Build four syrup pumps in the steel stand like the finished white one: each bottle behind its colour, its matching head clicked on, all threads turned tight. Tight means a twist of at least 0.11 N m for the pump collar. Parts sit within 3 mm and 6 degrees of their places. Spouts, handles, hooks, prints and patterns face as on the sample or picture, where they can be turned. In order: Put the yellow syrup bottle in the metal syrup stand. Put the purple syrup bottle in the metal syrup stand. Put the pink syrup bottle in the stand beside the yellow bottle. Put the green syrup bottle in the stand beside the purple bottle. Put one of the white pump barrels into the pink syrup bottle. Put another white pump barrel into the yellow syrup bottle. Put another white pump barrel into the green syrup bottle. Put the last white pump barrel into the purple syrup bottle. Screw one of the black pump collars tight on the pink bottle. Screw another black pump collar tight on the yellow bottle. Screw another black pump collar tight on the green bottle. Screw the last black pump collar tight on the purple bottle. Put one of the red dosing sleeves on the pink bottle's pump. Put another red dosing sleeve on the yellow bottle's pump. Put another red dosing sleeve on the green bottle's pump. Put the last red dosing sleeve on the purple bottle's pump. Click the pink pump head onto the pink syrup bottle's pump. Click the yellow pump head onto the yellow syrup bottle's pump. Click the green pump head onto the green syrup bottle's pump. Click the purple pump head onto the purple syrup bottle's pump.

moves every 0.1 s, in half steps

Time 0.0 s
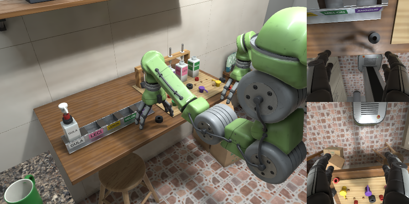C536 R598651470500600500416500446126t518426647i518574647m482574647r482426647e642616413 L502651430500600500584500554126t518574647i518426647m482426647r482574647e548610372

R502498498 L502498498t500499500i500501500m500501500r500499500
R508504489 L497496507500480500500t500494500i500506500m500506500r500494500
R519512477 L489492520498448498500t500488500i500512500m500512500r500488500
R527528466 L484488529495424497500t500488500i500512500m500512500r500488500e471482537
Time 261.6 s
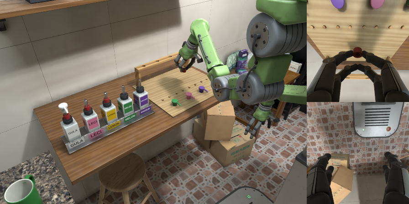C536 R643720483500600500416500446126t518426647i518574647m482574647r482426647e683621428 L535636516474591534421500439015t518514647i518483647m482494643r482505643e573617431

L423458428500472500500
L421460429498472500500
L421462429498472500500
L421462427498470500500
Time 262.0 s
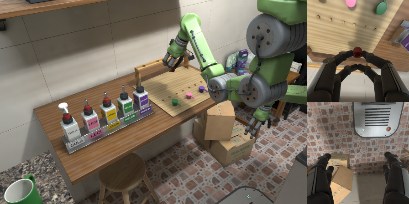C536 R643720483500600500416500446126t518426647i518574647m482574647r482426647e683621428 L519627501469591528435501424015t518514647i518483647m482494643r482505643e568615428

L421464427498470500500
L421466427498472502500
L421468427500472502500
L423470426500474500500
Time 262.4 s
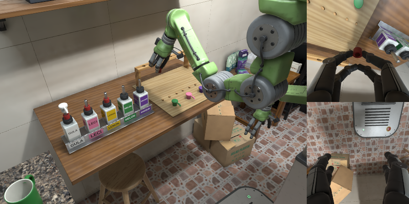C536 R643720483500600500416500446126t518426647i518574647m482574647r482426647e683621428 L502620485463591521452501412015t518514647i518483647m482494643r482506643e562611425

L423470426498474500500
L421472427498476500500
L421476427500476502500
L420478425500478502500
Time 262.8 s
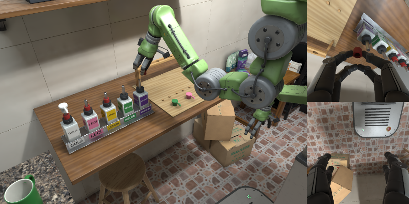C536 R643720483500600500416500446126t518426647i518574647m482574647r482426647e683621428 L484615470461591514468501405015t518514647i518483647m482494643r482505643e554607422

L420484425498480500500
L427492430498484500500
L437502441500486502500
L457514458500492502500
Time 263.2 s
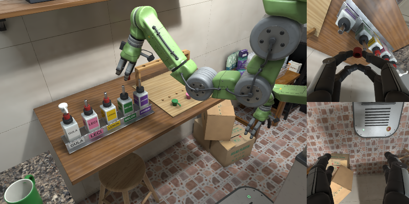C536 R643720483500600500416500446126t518426647i518574647m482574647r482426647e683621428 L469613455460591509480500402015t518514647i518483647m482494643r482505643e545605419

L476518475
L493512491
L502502498
hold
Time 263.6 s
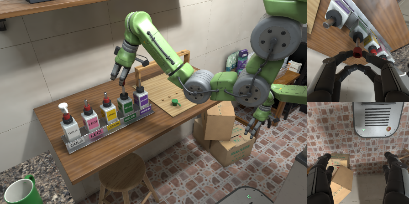C536 R643720483500600500416500446126t518426647i518574647m482574647r482426647e683621428 L465616452459591508481500402015t518514647i518483647m482494643r482505643e544606418

hold
hold
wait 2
L504498499
hold
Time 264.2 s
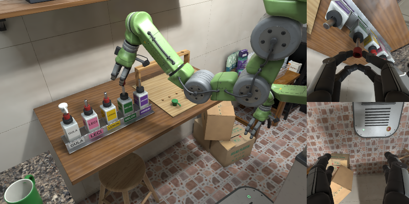C536 R643720483500600500416500446126t518426647i518574647m482574647r482426647e683621428 L465616452459591508481500402015t518514647i518483647m482494643r482505643e544607418

hold
hold
L502500498
L502504498
L502512500
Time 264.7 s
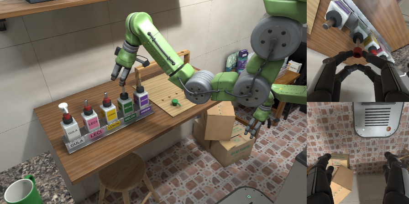C536 R643720483500600500416500446126t518426647i518574647m482574647r482426647e683621428 L465617452459591508481500402015t518514647i518483647m482494643r482505643e544607418

L502518500
L504526499502500502500
L504532497
L504534497
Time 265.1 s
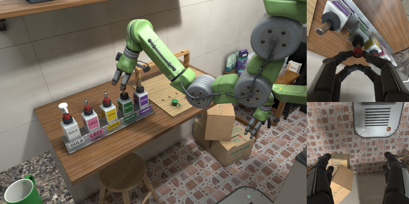C536 R643720483500600500416500446126t518426647i518574647m482574647r482426647e683621428 L465622452458591509481501402015t518514647i518483647m482494643r482505643e546611417

L502534498
L502528500
L502520500
L504510499
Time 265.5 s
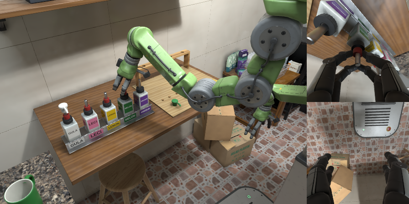C536 R643720483500600500416500446126t518426647i518574647m482574647r482426647e683621428 L465629452458591508481501402015t518514647i518483647m482494643r482505643e548614416

Lt500488495i500519492m500509496r500491496e508488497
L502498500500500500500t500496499i500507498m500503499r500497499
L502498498t500501500i500499500m500499500r500501500
Lt500501500m500499500r500501500
Lt500501500i500498500m500498500r500502500
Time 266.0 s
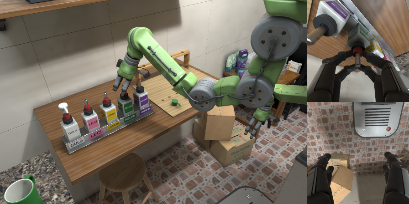C536 R643720483500600500416500446126t518426647i518574647m482574647r482426647e683621428 L465629452458591508481501402019t518516648i518481647m482493644r482507644e548614415

Lt500502500i500498500m500498500r500502500
Lt500505499i500495499m500493500r500508500
Lt500507499i500494499m500489502r500512502
Lt500505499i500497499m500488502r500512502
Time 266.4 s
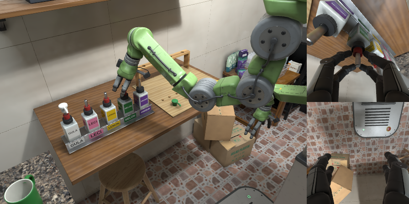C536 R643720483500600500416500446126t518426647i518574647m482574647r482426647e683621428 L465629452459591508481501402028t518521647i518477647m482487644r482513644e548614415

Lt500502500m500491502r500509502
Li500501500
Lm500497501r500503501
hold
hold
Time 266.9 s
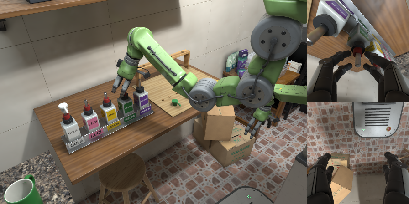C536 R643720483500600500416500446126t518426647i518574647m482574647r482426647e683621428 L465629452459591508481501402030t518523647i518477646m482478646r482522646e548614415

L508478499t500502500i500498500m500497500r500503500
L516458498
L530448500500504502500
L549448501498508502500
